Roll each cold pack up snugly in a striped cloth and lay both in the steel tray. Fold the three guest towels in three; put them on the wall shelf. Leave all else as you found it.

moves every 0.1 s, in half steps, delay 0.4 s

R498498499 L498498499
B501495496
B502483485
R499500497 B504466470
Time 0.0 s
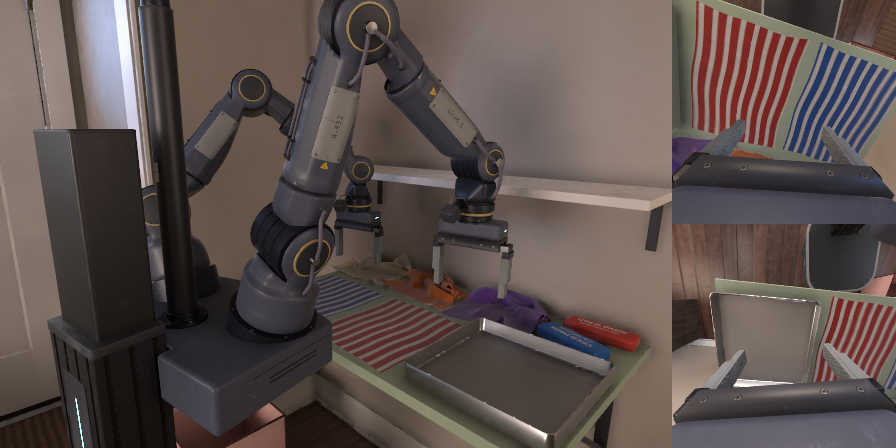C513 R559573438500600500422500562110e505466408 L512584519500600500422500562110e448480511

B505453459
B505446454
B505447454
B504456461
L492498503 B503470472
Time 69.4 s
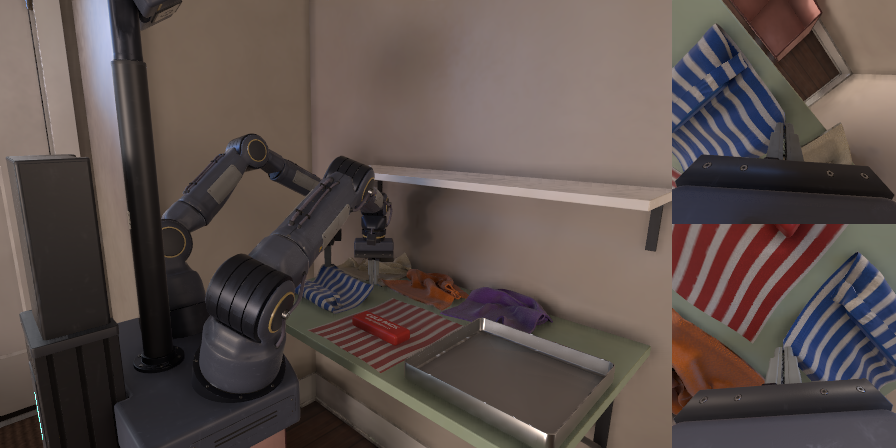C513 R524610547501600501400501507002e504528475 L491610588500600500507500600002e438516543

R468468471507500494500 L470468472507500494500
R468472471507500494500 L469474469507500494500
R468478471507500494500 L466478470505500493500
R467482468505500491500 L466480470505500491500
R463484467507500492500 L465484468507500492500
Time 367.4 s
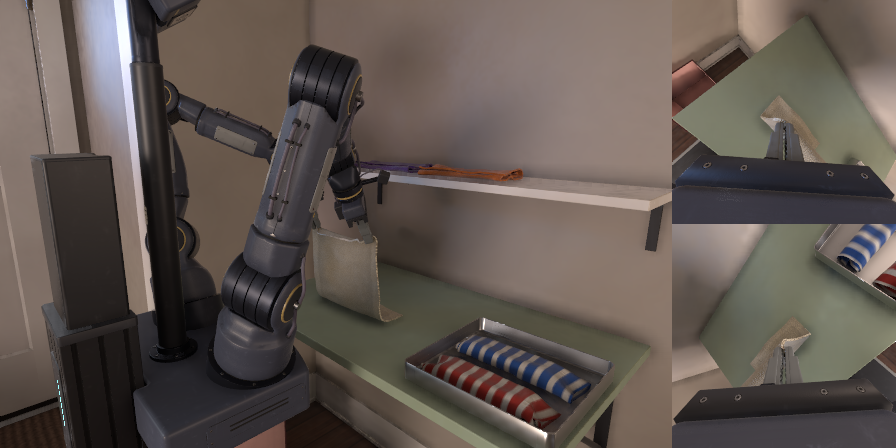C513 R518568505535589531499533406004e494485415 L484568544535589531594467487003e392484520

R524500522 L525498520 B483500500
R525498520 L523498519 B483500500
R526498521 L526498523e529500502 B482500500
R526498523 L526498523 B482500501
R524498522 L526498521 B482500501
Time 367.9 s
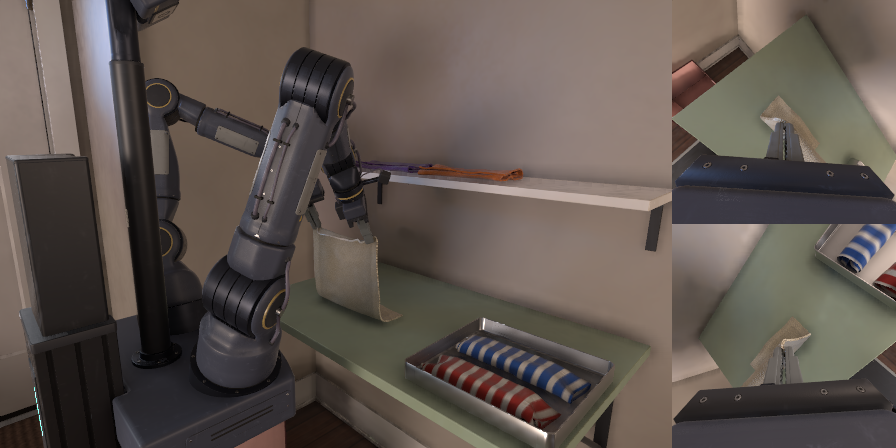C513 R518568505535589530499533406004e491486415 L485568544535589531594467487003e393485517

R528500523 L527500525 B482500500
R526498521 L524498522 B483500500
R528498521 L526498521 B482500500
R526498521 L526498523 B482500500
R523498519 L525498520 B483500500
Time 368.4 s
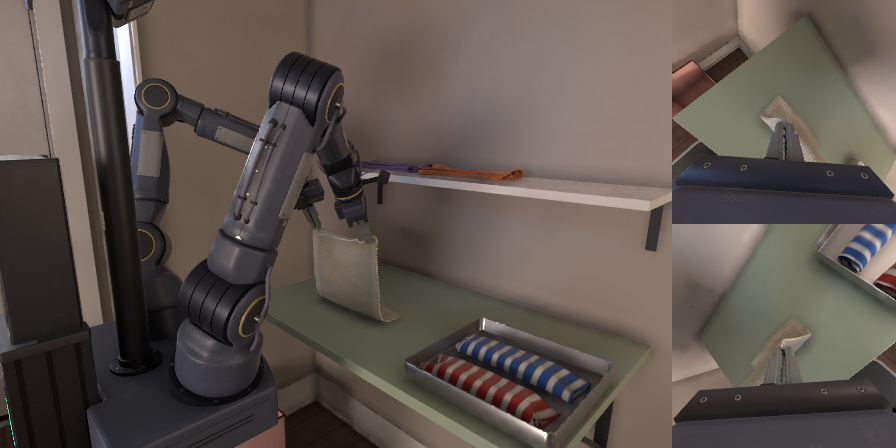C513 R518568505535589531499533406004e487487414 L485568544535589531594467487003e393485512

R525498520 L524498522 B483500501
R526500521 L525500520 B483500501
R525498520 L523498519 B483500500
R523498519 L523498519 B484500500
R521498519 L523498519 B485500500
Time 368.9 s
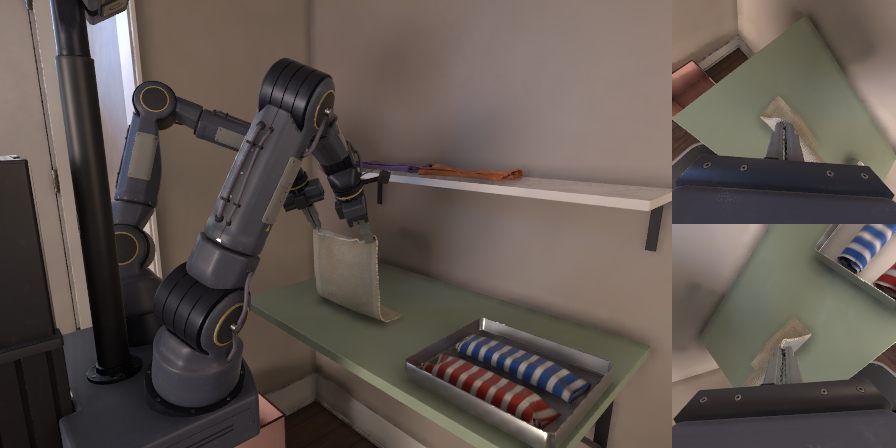C513 R518568505535588531499533406004e484489414 L485568544535589531594467487003e393487509

R521498519 L521498519 B485500500
R520498516 L519498518 B486500500
R518498513 L518498515 B487500500
R518498515 L518498515 B488500500
R518500515 L518498515 B488500500
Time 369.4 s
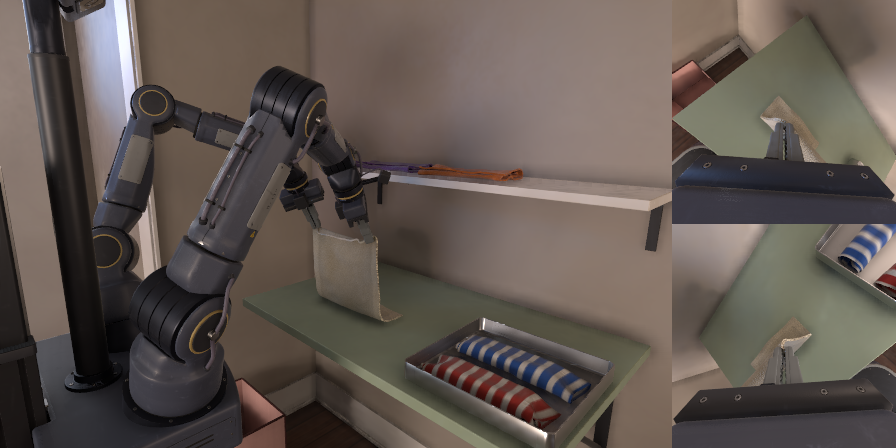C513 R518568505535589531500533406004e481492414 L485568544535588531594467487003e393489506

R515500512 L515498512 B489500500
R514498509 L513500511 B490500500
R512498509 L511498511 B492500500
R511498511 L511500511 B492500501
R508498507 L508498507 B493500501
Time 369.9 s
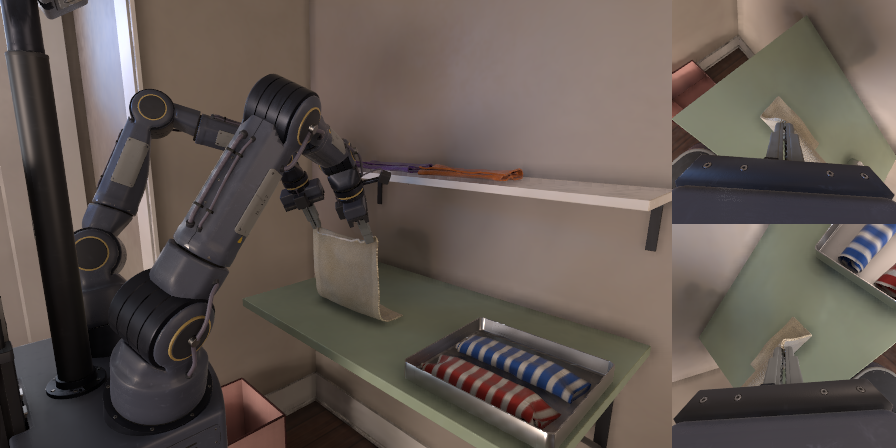C513 R519568505535589531500533406004e478495414 L485568544535589531594467487003e393492504

R507498505 L505496504 B494500500
R506498502 L505498504 B496500500
R504498501 L505500504 B497500500
R502498501
B499500500
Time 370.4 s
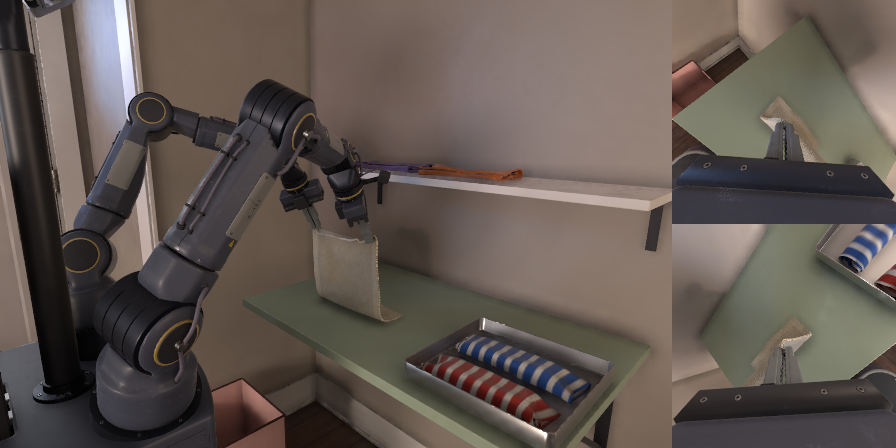C513 R518567505535588531500533406004e476497414 L484568545535588531594467488003e392493503

hold
R498498499
hold
hold
hold
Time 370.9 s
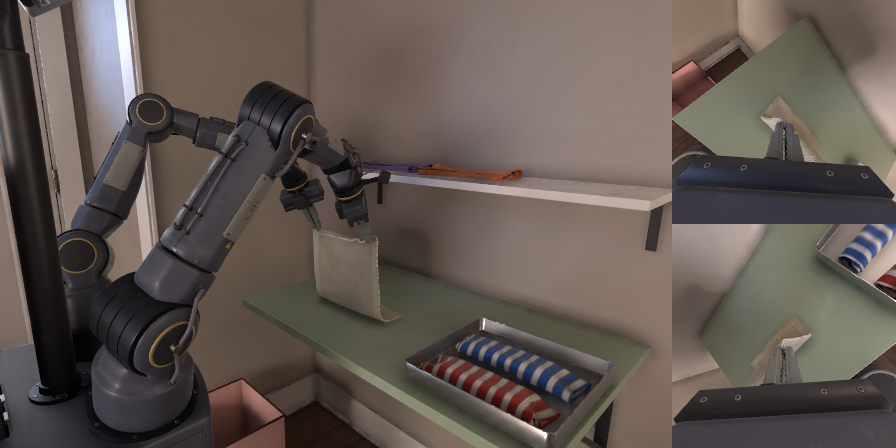C513 R518568505535588531500533406004e476497414 L484568545535588531594467488003e392494502

hold
hold
R495502496 L495502496
R492506493 L492506493499500502500
R486514486497500501500 L484514485
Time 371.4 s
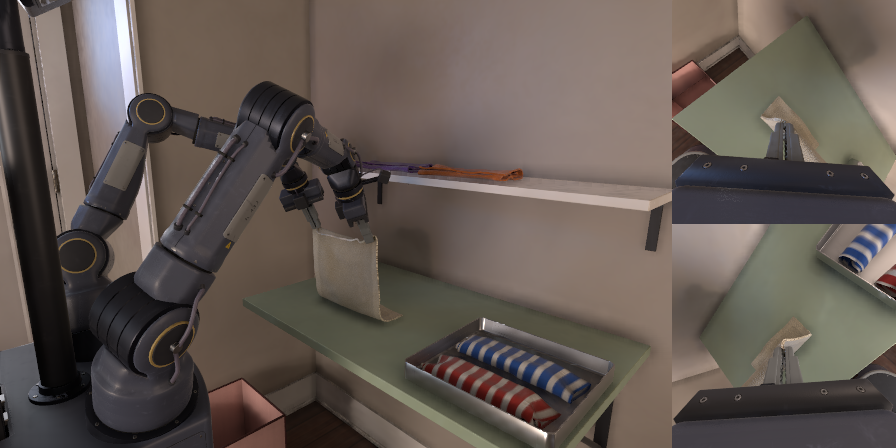C513 R518568505535588531500533406004e476497414 L484568544535588531594467487003e392494502

R480522480497500503500 L478522479497500503500
R473530475496500505500 L473530475496500505500
R470532472495500507500 L470532472495500507500
R469532469495502507500 L468532471495500507500
R468532471496502505500 L468530471494500504500
R466532470494500504500 L468532471494500504500
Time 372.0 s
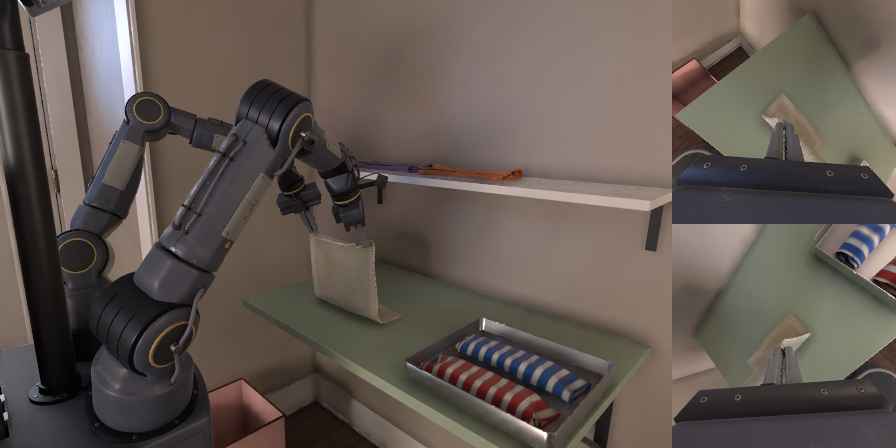C513 R516571503534589530499532405004e475497412 L482571542534589530594468488003e391493502

R466532470494500504500 L466532470496500505500
R466530470494500504500 L466530470496500505500
R466530470493500506500 L466528470495500507500
R466530470495500507500 L466530470495500507500
R466528470495500507500 L466528470493500506500
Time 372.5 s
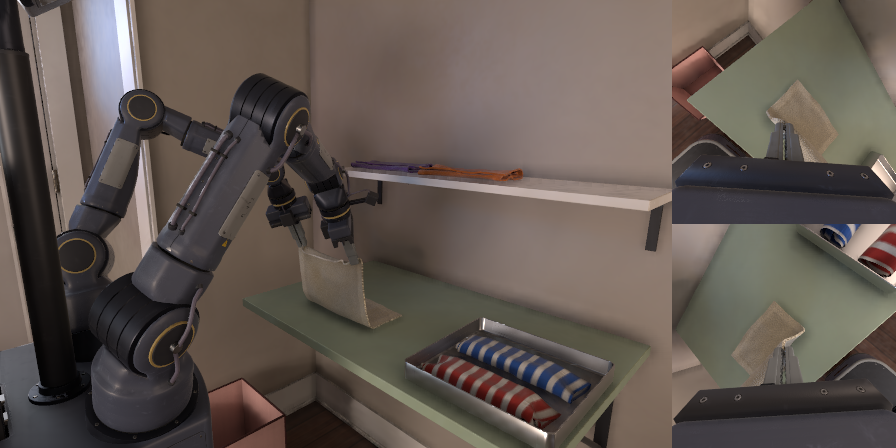C513 R508580496530592526497528404004e474495410 L474579535530592526595472489003e388492501

R465528468493500508500 L464528469493500508500
R463528469490500509500 L463528469492500510500
R461528466489500511500 L461528466491500512500
R461526466489500511500 L461526466489500511500
R463524467489502511500 L463526467489500511500
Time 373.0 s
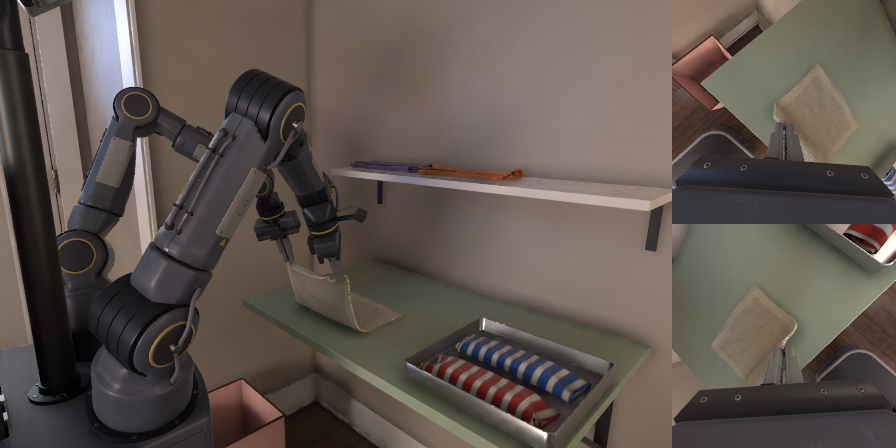C513 R500588488525594522496524403004e473494408 L466588527525594522597476490003e386491500

R463526467489502511500 L463526469491500512500
R463528467492500510500 L463526467491500512500
R463526467493500508500 L463526467492500510500
R463526469493500508500 L463526467495500507500
R463526469 L463526469496500505500
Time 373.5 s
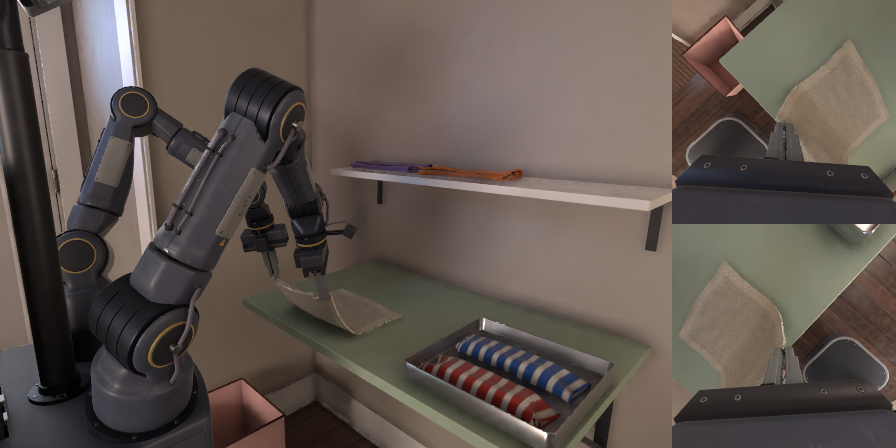C513 R490595480517598514494515401004e473494407 L456595519517598514598484492003e384491500

R464526469497500503500 L464526469496500505500
R466526470497500503500 L464528469
R470524472496500505500 L468524473497500503500
R473522475 L472520477
R479514483 L480514484499500502500
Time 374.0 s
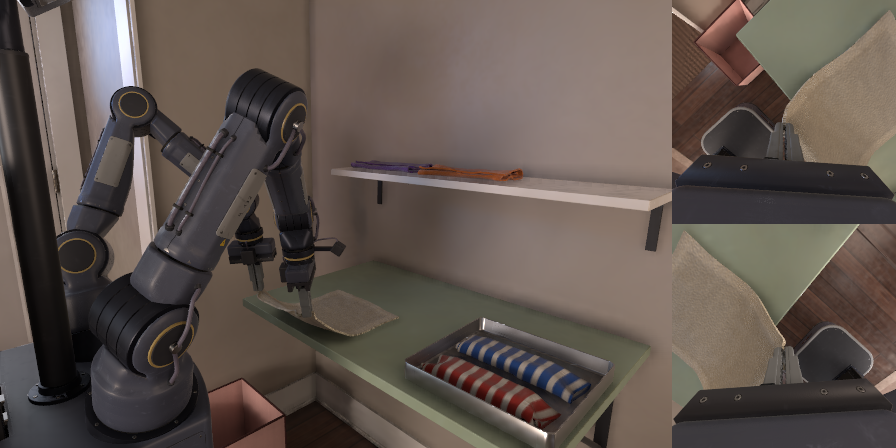C513 R481602472510599508493509401004e473494407 L447602511510599508599491492003e384491500

R487508489497500501500 L487508489499500502500
R493502495
L497500497
hold
hold
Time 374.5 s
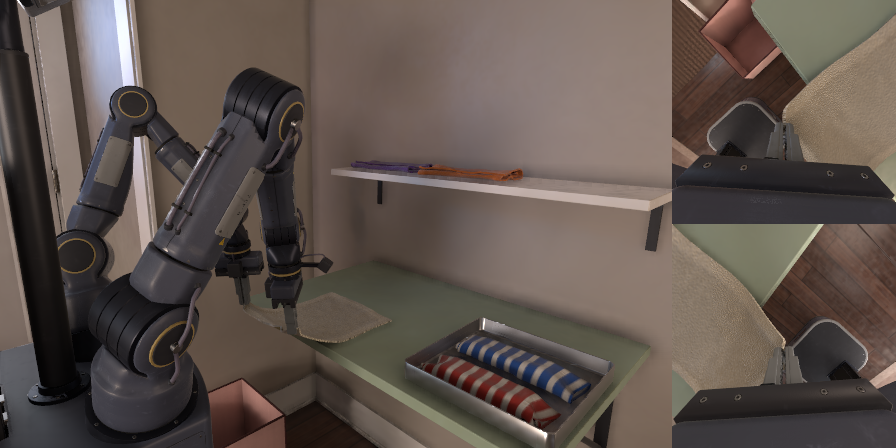C513 R473608466507600506493507401004e473493408 L440608505507600506599493492003e384490500

hold
R497498497 L495500496
R494498493499500502500 L492498493499500502500
R494494493497500503500 L492494493498500506500
R499490497493498506500 L500488496495500507500
R509482504493498508500 L512482507493500508500
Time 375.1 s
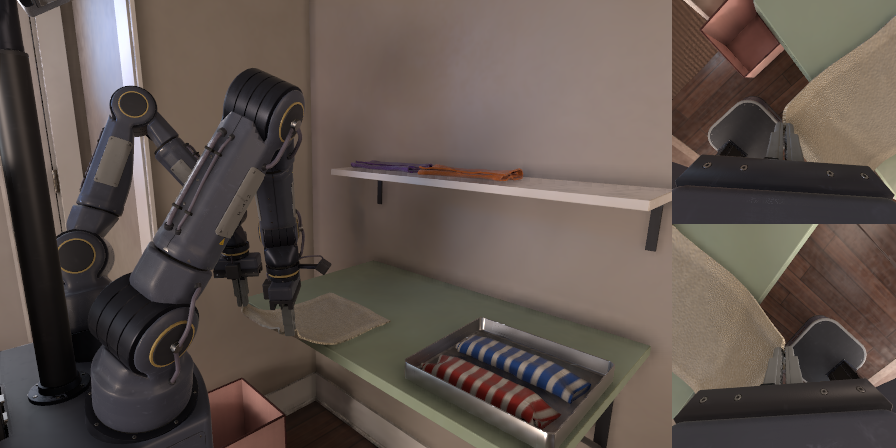C513 R473609465507600506493506400004e473494408 L439609504507600505600494493003e385490500

R519476512492500510500 L522476515492500510500
R523476517492500510500 L525476518491500512500
R525480518489500511500 L525480520491500512500
R525484520489500511500 L525484520489500511500
R526486523489500511500 L524488522489500511500
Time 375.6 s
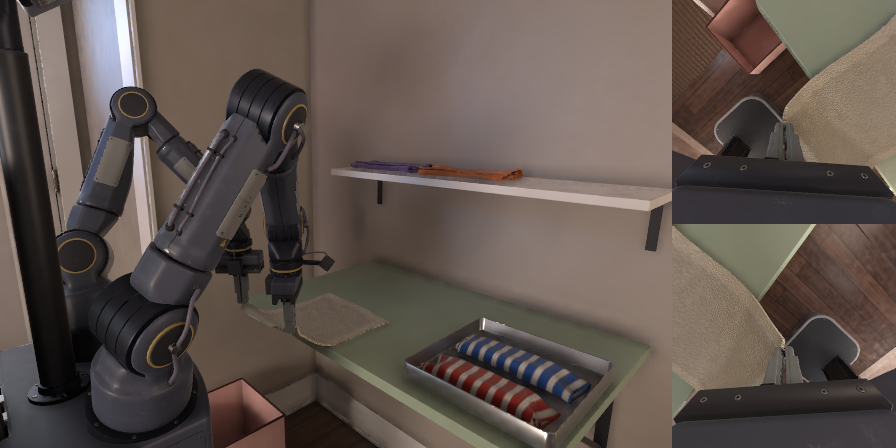C513 R473606465502600502493502400004e474494407 L440606504502600501600498493003e384491500

R525492520489500511500 L526492523492500510500
R525498518490500509500 L526496521492500510500
R523500517490500509500 L528500521491500512500e544526514
R523502517489500511500 L528502521491500512500
R523502517489500511500 L528502521491500512500
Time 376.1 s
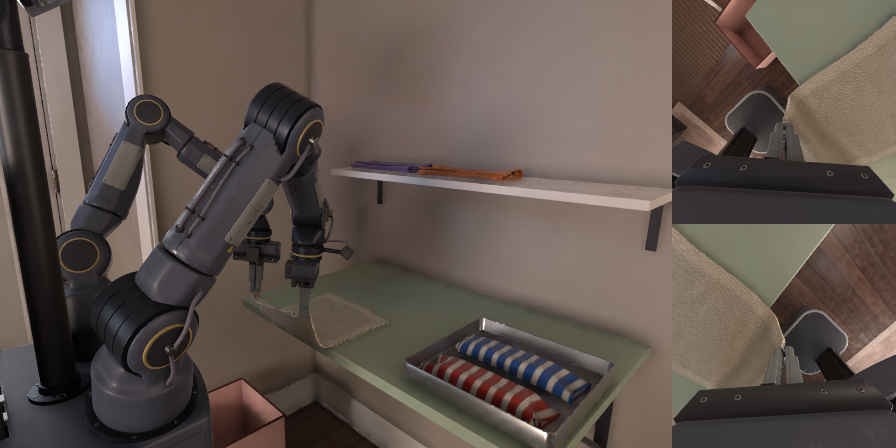C513 R480602471492599493494492400004e479498410 L446602510491599492599508492003e390495505

R523504517491500512500 L526504521489500511500
R521508517489500511500 L525508520489500511500
R521514517489500511500 L521514519491500512500
R521520519489500513500 L521518517491500514500
R521524519489500513500 L519524518489500513500
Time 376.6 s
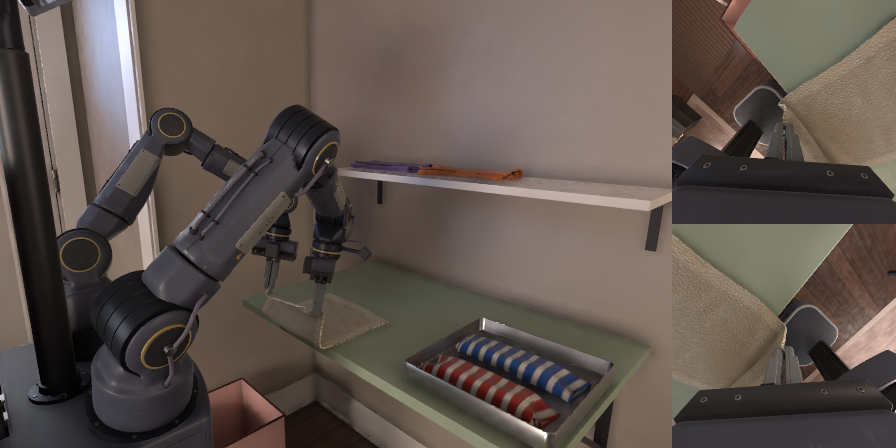C513 R487602476482597484495483402004e485506417 L454602516481597484598517491003e400502509

R520526516489500511500 L519526518489500511500
R517526513490500509500 L516526515492500510500
R515528512492500510500 L515528512492500510500
R515528512493500508500 L513530511492500510500
R511528511493500506500 L511528511495500509500
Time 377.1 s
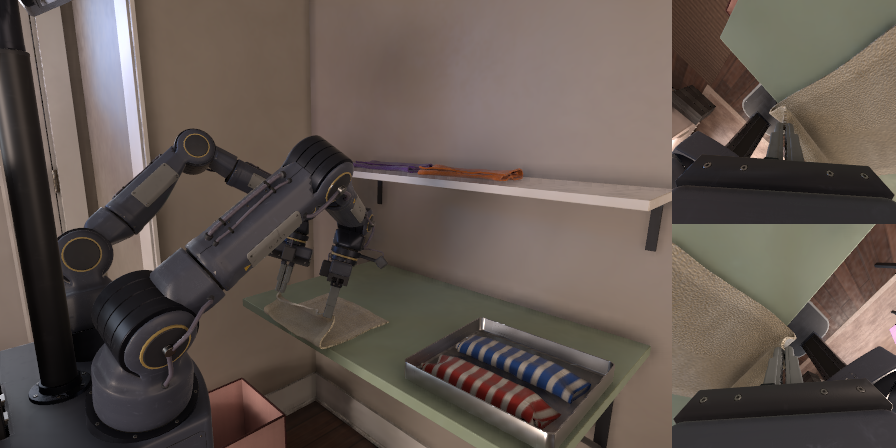C513 R493607481471592475497473404004e490517427 L460607521471592475596527489003e411513514

R508526507493500506500 L510524508495500507500
R505518504 L505516504
R504510501497500501500 L502512501499500502500
L500504500499500502500
hold
